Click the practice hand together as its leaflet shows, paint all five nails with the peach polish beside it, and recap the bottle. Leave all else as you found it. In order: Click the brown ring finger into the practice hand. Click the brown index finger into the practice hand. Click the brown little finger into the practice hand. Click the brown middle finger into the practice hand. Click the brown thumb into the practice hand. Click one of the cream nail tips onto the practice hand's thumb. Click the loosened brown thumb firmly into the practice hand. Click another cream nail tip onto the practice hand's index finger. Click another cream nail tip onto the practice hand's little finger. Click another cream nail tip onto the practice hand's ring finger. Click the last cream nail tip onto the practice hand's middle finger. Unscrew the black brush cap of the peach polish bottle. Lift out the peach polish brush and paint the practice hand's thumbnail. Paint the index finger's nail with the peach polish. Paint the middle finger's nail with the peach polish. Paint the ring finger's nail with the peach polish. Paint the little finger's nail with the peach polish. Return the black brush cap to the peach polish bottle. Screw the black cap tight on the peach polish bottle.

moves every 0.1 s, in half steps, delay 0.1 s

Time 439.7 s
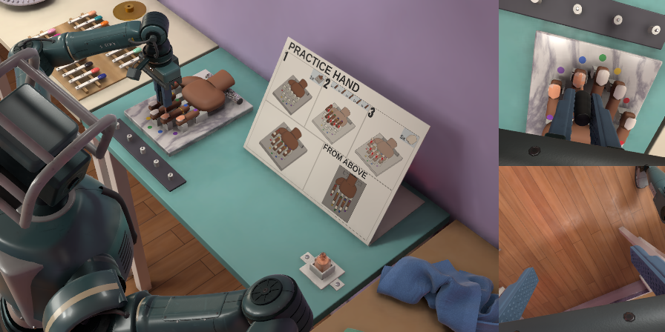C546 R471778326500600501459499591110e503724394 L440793592500600500437500577018e367755587

L498492498
L495498497
L497504496
L497508496
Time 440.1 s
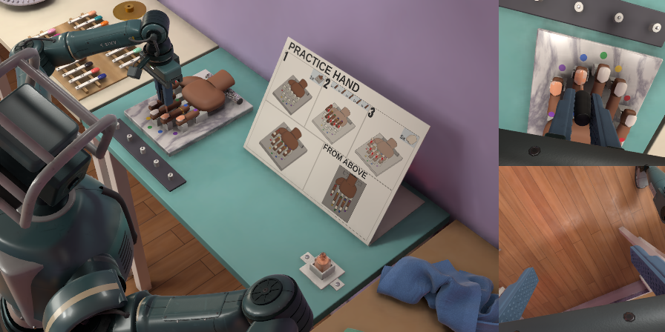C546 R471778326500600501459499591110e503724394 L440792592500600500437500577018e367755587

L493506495
L489502492
L486502488
L486504488
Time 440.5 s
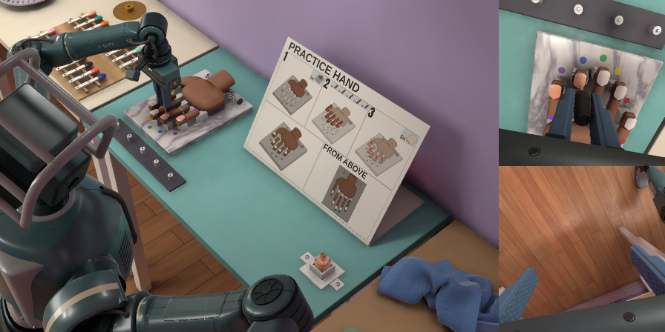C546 R471778326500600501459499591110e503724394 L439792591501600501437500577018e365755587

L486504488
L486504488498500502500
L491500491
L500492498
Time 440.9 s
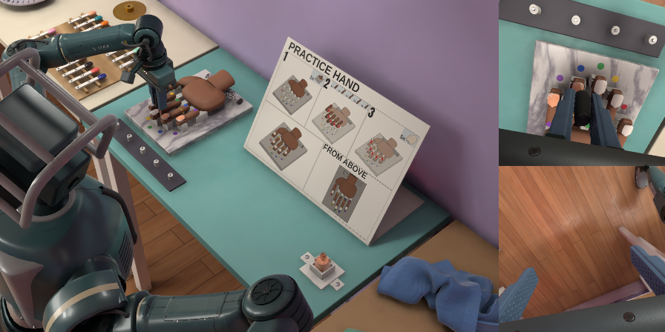C546 R471778326500600501459499591110e503724394 L436793589500600500437500577018e363755586

L518480509
L531474515
L524482510
L511492504
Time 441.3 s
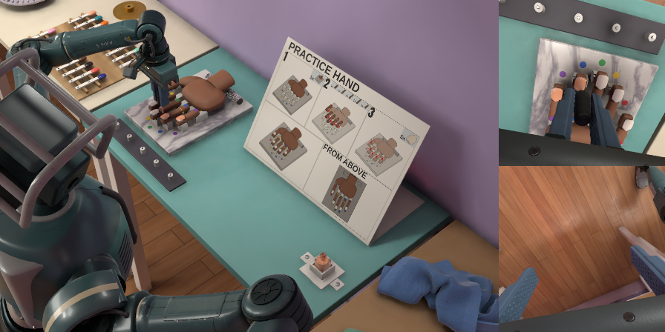C546 R471778326500600501459499591110e503724394 L439789590500600500437500577018e367755587

hold
L500500500
L503500495
L519498477
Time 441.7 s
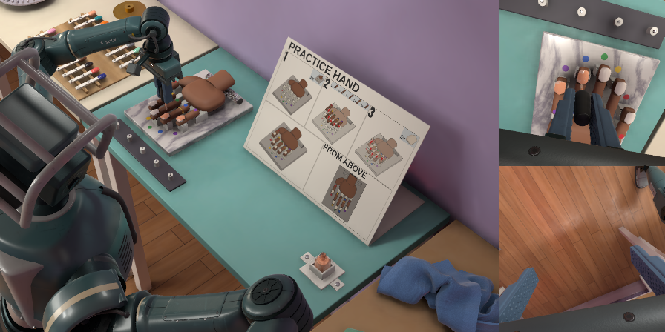C546 R471778326500600501459499591110e503724394 L440788590500600500437500577018e368755587

L541494451
L564496421
L580498402
L588500393
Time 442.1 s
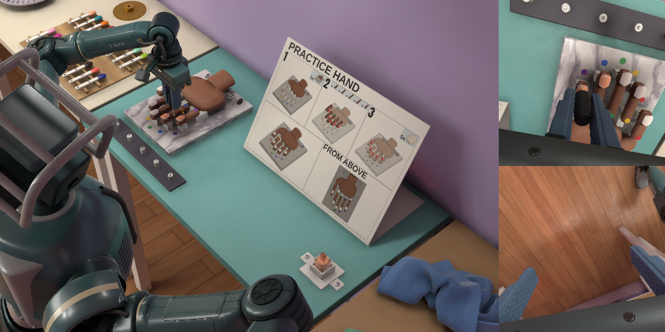C546 R471778326500600500459499591110e503724394 L450788578500600500437500577018e382755589

Re500500500 L590500390e617496497
L590500388e617488487
L590500388e618478477
L592500390e622478464
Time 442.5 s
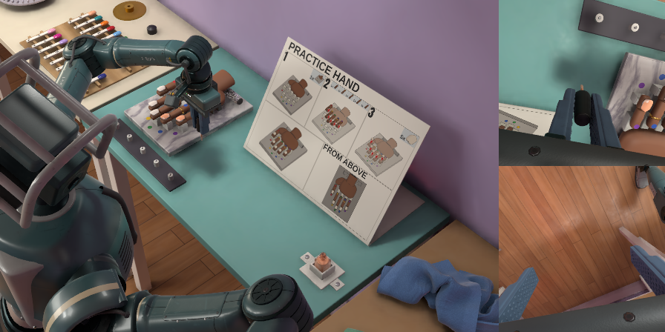C546 R471778326500600500459499591110e503724394 L466787558499600500437499577018e401754588

L592500390500500498500e616478455
L590502390e612474444
L590500390e609472432
L590500390e603480423
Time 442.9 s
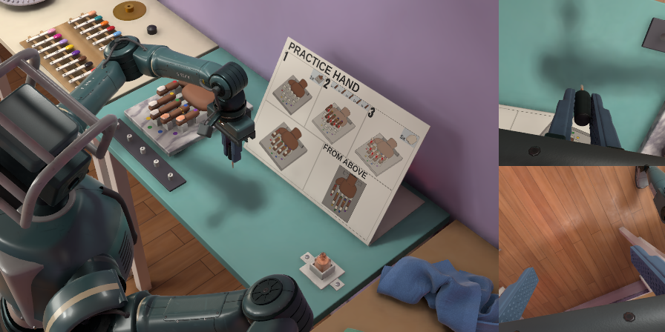C546 R471778326500600500459499591110e503724394 L484788535499600500436499577018e426749578

L592502390
L592500392
L592500392
L592500390
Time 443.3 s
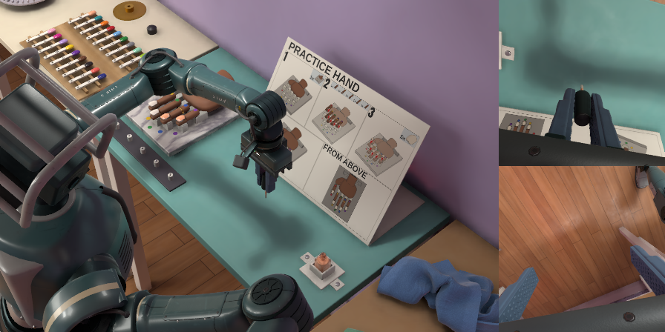C546 R471778326500600500459499591110e503724394 L505788509499600500436499577018e451746553

L590500392
L585500399
L577502411
L556512434
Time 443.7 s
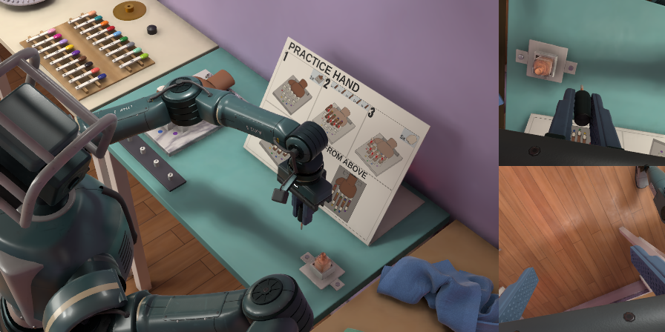C546 R471778326500600500459499591110e503724394 L521788489499600500436499577018e461745532

L536522460
L520526483
L509526494
L502532502
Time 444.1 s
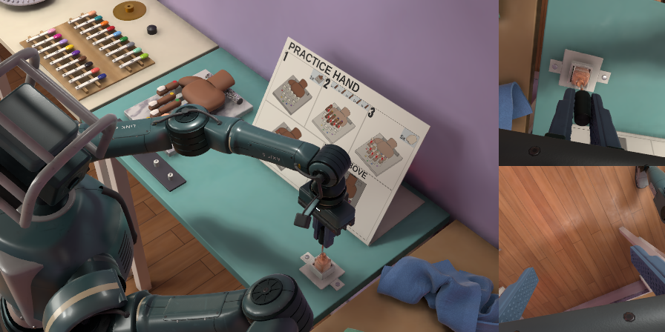C546 R471778326500600500459499591110e503724394 L529792478500600500436500577018e464747513

L500538502
L500538502
L498530500
L500518500
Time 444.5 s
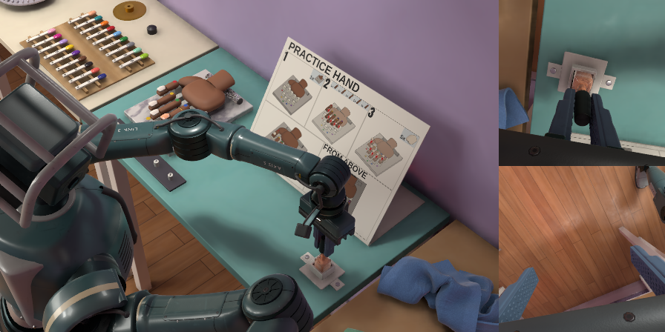C546 R471778326500600501459499591110e503724394 L529798479500600500436500577018e464750515

hold
hold
hold
hold
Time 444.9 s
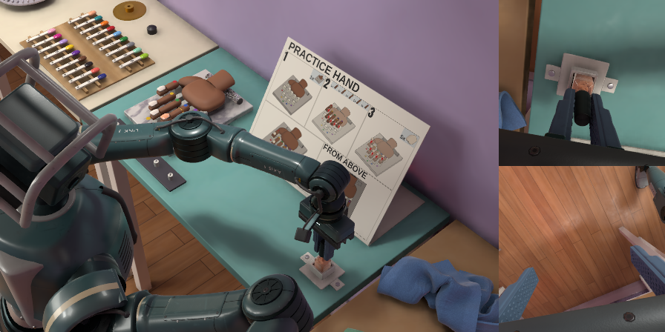C546 R471778326500600501459499591110e503724394 L529801479500600500436500577018e464751515

hold
hold
L500486500
L500470500
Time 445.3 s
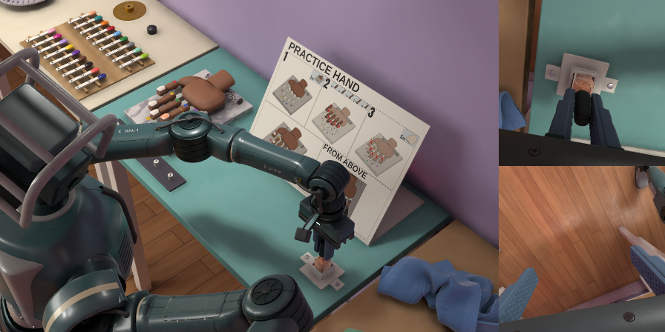C546 R471778326500600501459499591110e503724394 L529801479500600500436500577018e464751515

L500456500
L497452505
L476456528
L453466558
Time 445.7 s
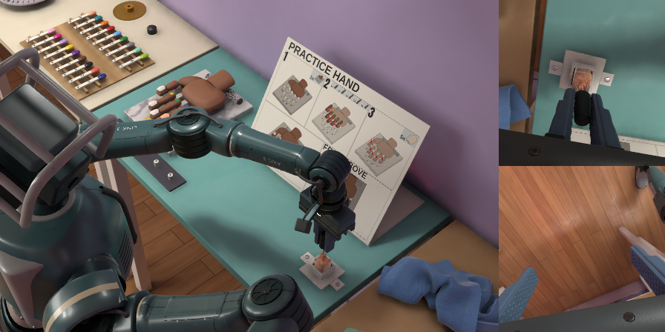C546 R471778326500600501459499591110e503724394 L529792479500600500437500577018e463746518

L429480586
L415492601
L408500608
L404502610
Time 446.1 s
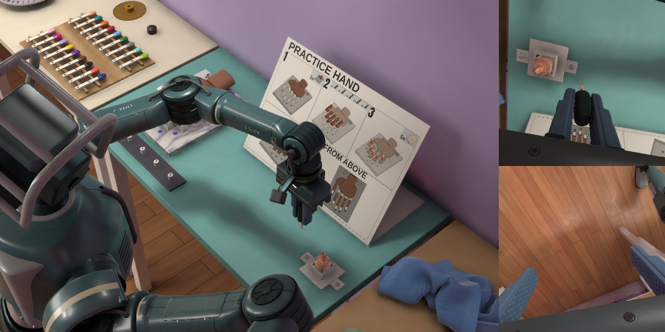C546 R471778326500600501459499591110e503724394 L516788494501600500437500577018e458745541

L403500613
L403500613
L403500613
L405500612
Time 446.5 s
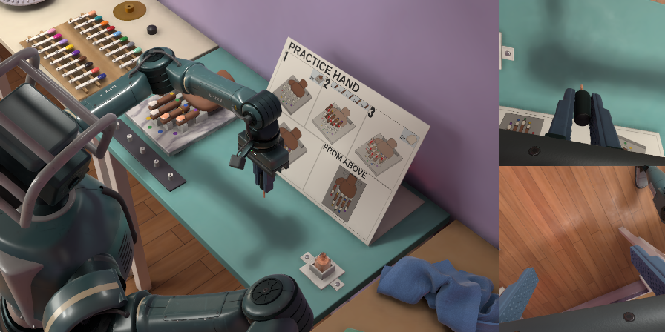C546 R471778326500600501459499591110e503724394 L497788518501600500437501577018e441747566

L405500612
L403500613
L403500613
L403500613
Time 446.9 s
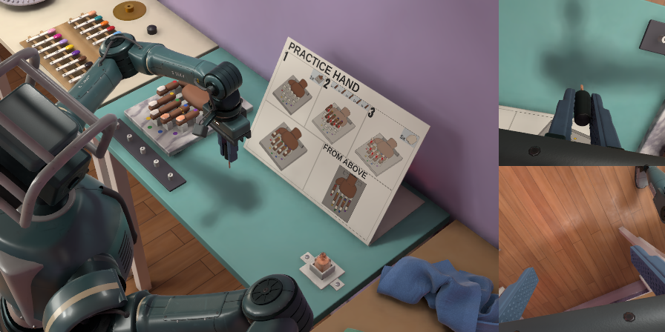C546 R471778326500600501459499591110e503724394 L478788541501600500437500577018e417749583

L405500612e368504525
L405500612
L405498612
L404498610
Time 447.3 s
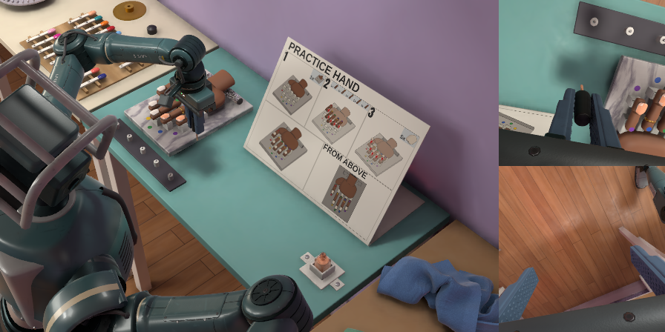C546 R471778326500600501459499591110e503725394 L458787564501600500437501577018e390751589

L408500606
L415500599
L432506580500500502500
L451514559
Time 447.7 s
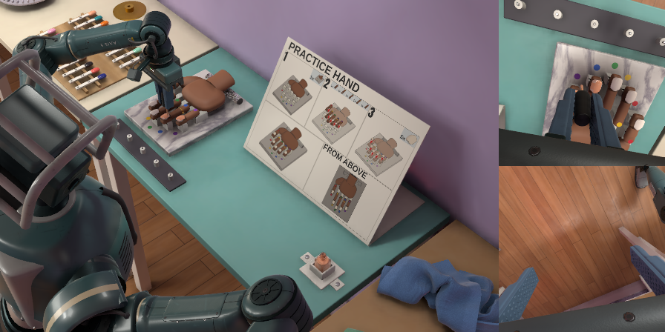C546 R471778326500600501459499591110e503724394 L438787589501600499437501577018e364754586

L473516533
L492514511
hold
hold
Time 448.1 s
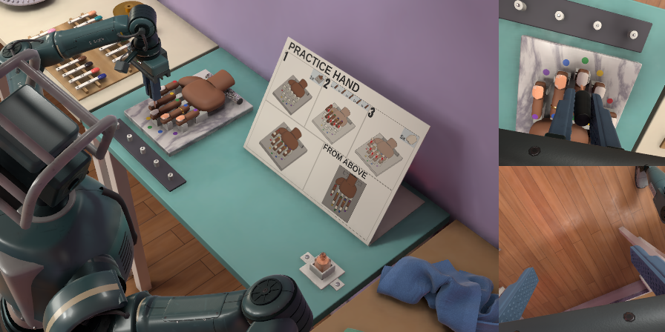C546 R471778326500600501459499591110e503724394 L433790595500600500437500577018e361755585

L500500500
hold
hold
hold
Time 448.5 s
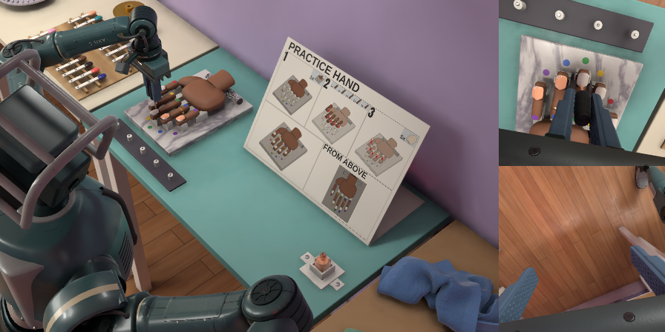C546 R471778326500600501459499591110e503725394 L433790594500600500437500577018e361755585

hold
hold
hold
hold
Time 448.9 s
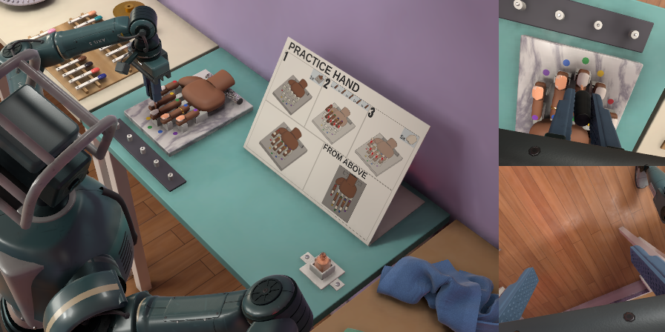C546 R471778326500600501459499591110e503725394 L433790594500600500437500577018e361755585

hold
hold
hold
L500506500
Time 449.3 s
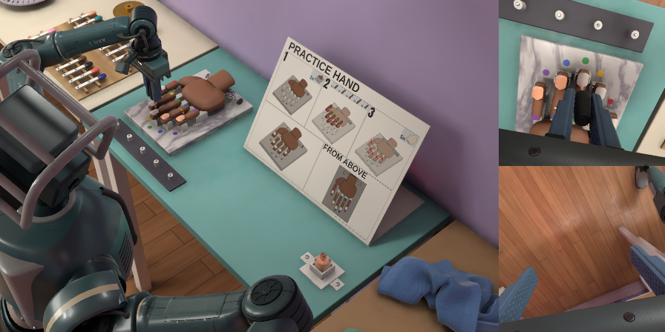C546 R471778326500600501459499591110e503724394 L433790594500600500437500577018e361755585

L500510500
L500512500
L500508500
hold
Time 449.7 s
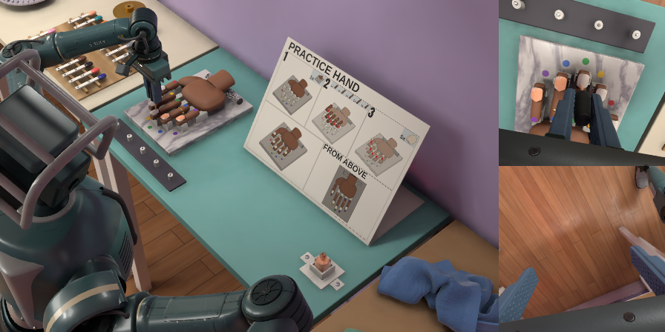C546 R471778326500600501459499591110e503724394 L433792594500600500437500577018e361755585

hold
hold
hold
hold
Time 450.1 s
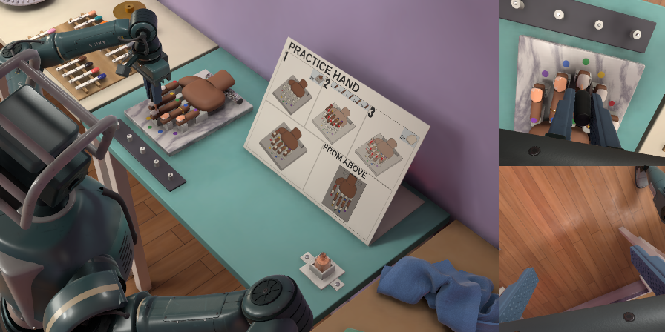C546 R471778326500600501459499591110e503724394 L433792594500600500437500577018e361755585

L505504503
L507504507
L505504503
L498502498
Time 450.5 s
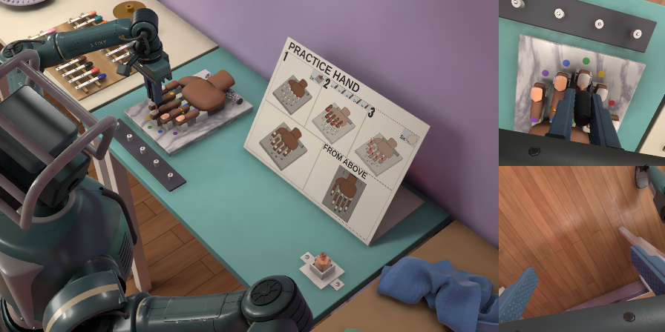C546 R471778326500600501459499591110e503724394 L434792595500600499437500577018e361755585

L493502493
L489502492
L489502492
L489502492
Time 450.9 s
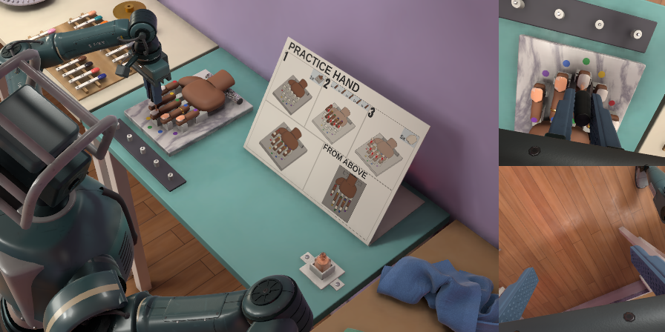C546 R471778326500600501459499591110e503725394 L433792594501600500437500577018e360755585

L489504492
L489504492
L489504492
L491504491
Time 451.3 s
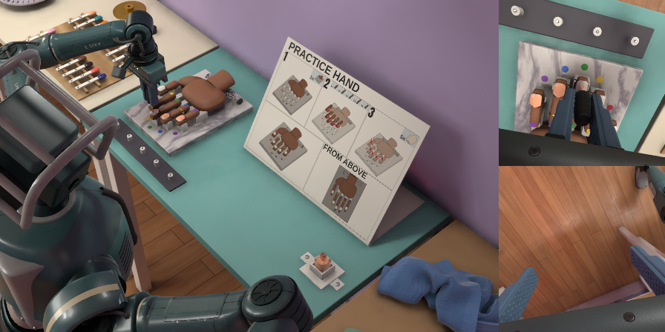C546 R471778326500600501459499591110e503724394 L431792593501600500437500577018e358755584

L493498495
L498494498
L506494499
L512500498
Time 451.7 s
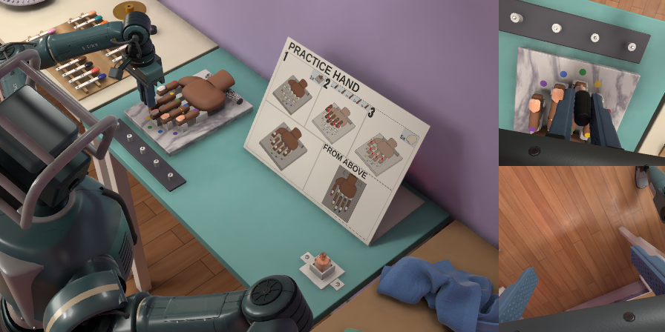C546 R471778326500600501459499591110e503725394 L429792592500600500437500577018e357755584

L510506498
L504508501
L505504505
L509502509
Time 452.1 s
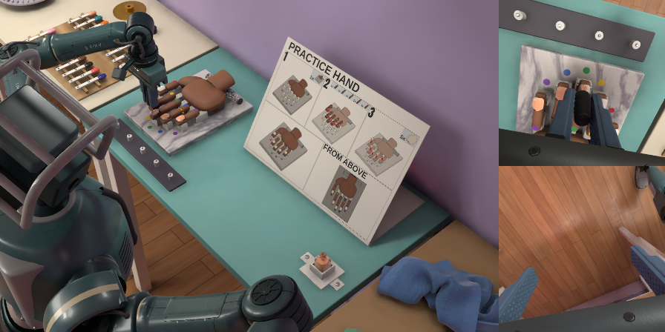C546 R471778326500600501459499591110e503724394 L431793591500600500437500577018e358755584

L514502512
L514502512
L514504512
L512504512
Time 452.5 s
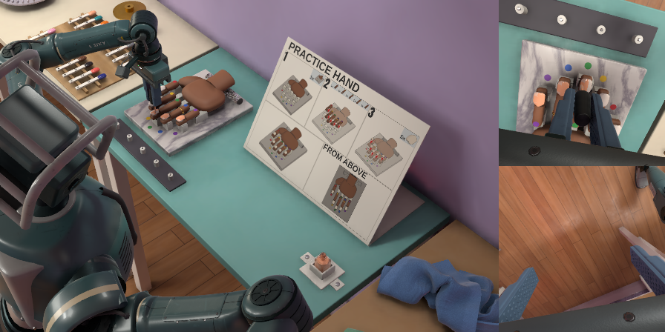C546 R471778326500600501459499591110e503724394 L433793593500600499437500577018e361755585

L508498509
L503494504
L498492498
L495498497
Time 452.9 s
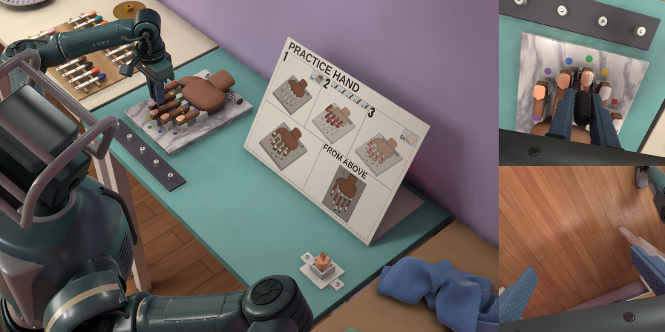C546 R471778326500600501459499591110e503725394 L435792595500600500437500577018e362755586

L497504496
L497508496
L495506495
L491502493
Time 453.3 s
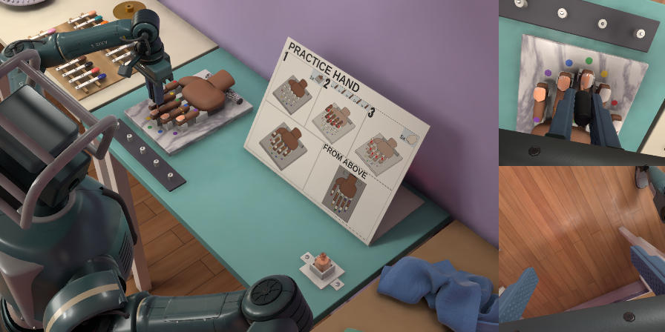C546 R471778326500600501459499591110e503724394 L434793594500600500437500577018e362755585

L486502490
L484502488
L484502488
L486502490
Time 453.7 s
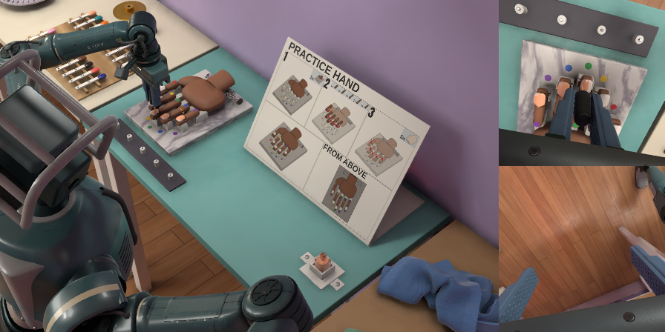C546 R471778326500600501459499591110e503724394 L432793592501600500437501577018e359755584

L491498493
L496492499
L497492509
L497498517
